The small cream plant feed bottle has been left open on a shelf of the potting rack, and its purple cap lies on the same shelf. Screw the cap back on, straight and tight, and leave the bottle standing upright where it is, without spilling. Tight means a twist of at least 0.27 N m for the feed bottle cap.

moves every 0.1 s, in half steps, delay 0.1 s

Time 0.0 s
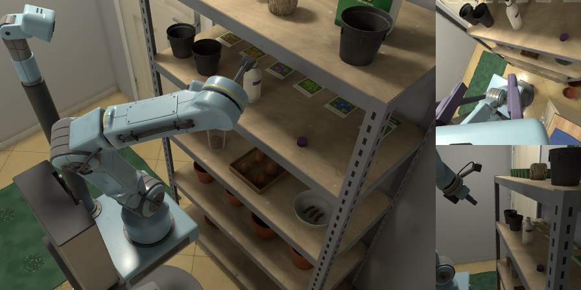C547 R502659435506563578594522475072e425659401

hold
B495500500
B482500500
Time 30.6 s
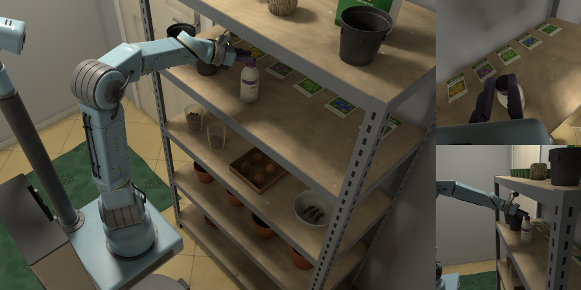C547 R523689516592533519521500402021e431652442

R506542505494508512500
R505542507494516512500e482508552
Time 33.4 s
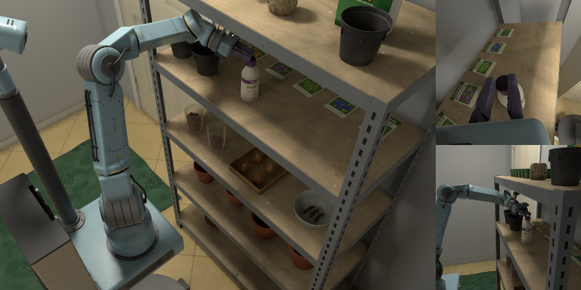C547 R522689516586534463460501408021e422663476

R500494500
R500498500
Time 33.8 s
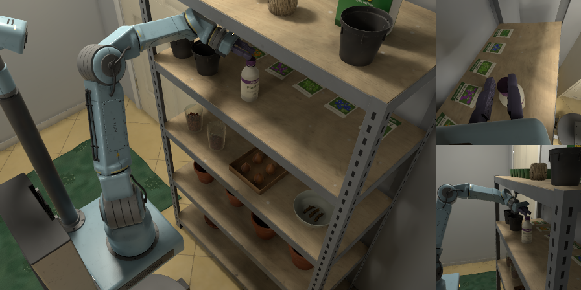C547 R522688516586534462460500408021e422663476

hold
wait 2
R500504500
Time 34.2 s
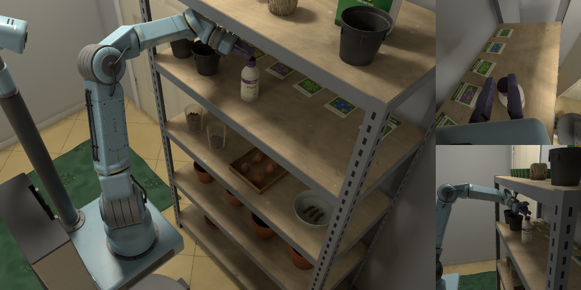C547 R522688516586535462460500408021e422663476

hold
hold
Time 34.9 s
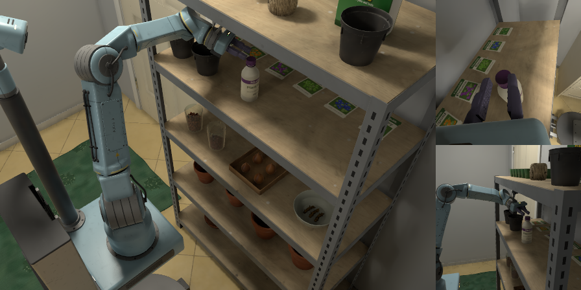C547 R514689517586534463460500408039e418662472

R410512491
R430510491
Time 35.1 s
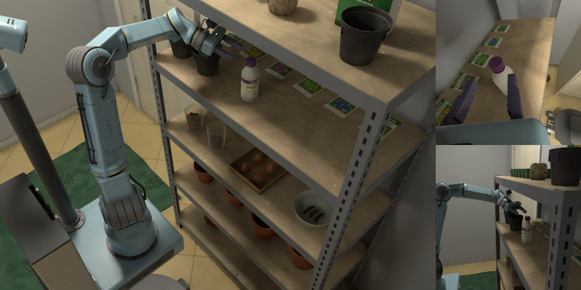C547 R504690517586534463460500408060e413660468

R463506494
R488502496
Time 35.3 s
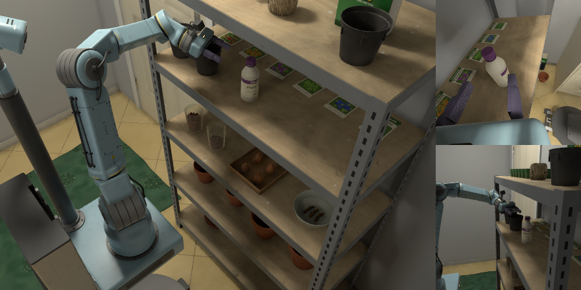C547 R497691516586534463461500408060e412659465

hold
hold
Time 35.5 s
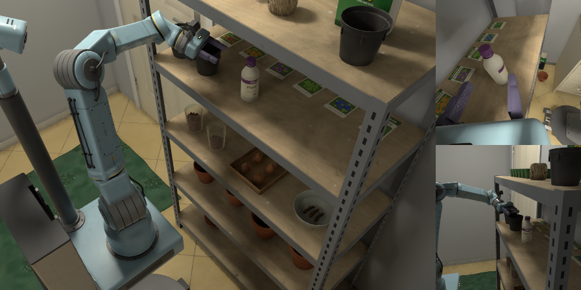C547 R497691516586534463460500408060e412659465

hold
hold
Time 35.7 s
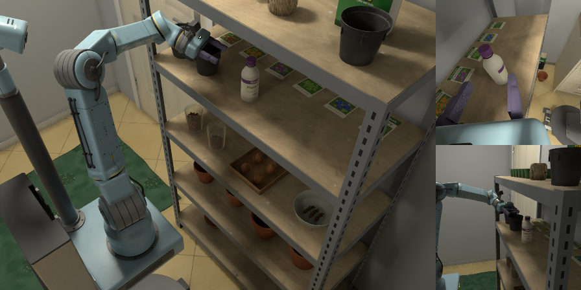C547 R497691516586534462460500408060e412659465

hold
hold
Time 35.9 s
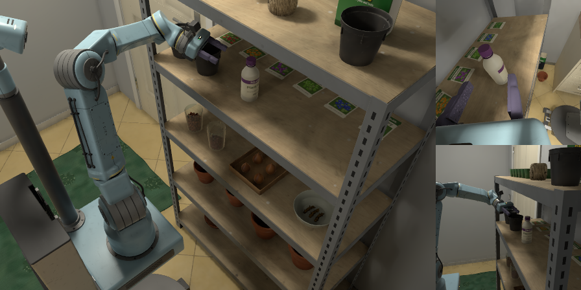C547 R497691516586534462460500408060e412660465

hold
hold
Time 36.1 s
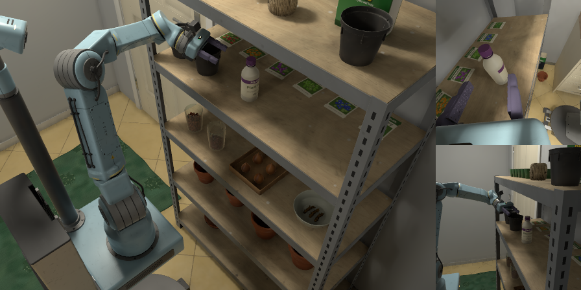C547 R497691516586534462460500408060e412660465

hold
hold
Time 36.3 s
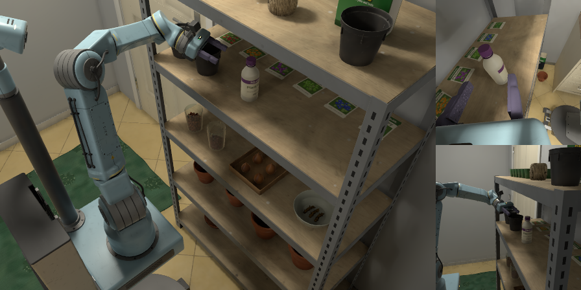C547 R497691516586534462460500408060e412660465

done
